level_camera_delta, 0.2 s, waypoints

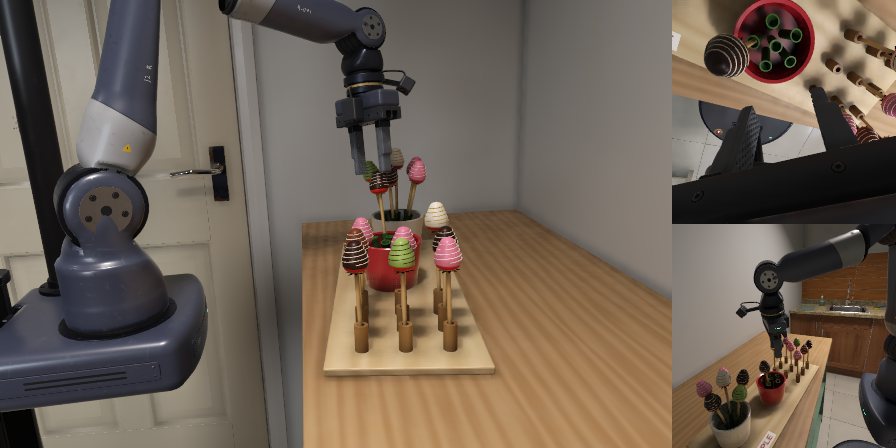R 55 144 908, 5 98 -18, 68 -17 -72, 47. Base. Camera 371, -1 26 97, 100 5 0

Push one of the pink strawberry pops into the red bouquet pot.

R489507448509500503498 B500500500
